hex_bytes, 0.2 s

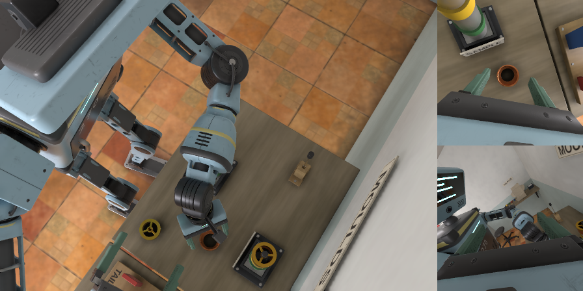R -131 827 69, 45 7 89, 79 44 -44, 110. L -38 1194 146, 13 93 -34, -92 -1 -39, 82. Camera 1268, -1 95 32, 100 1 0

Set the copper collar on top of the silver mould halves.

8008008008008008000007FD8058007F97F6819419
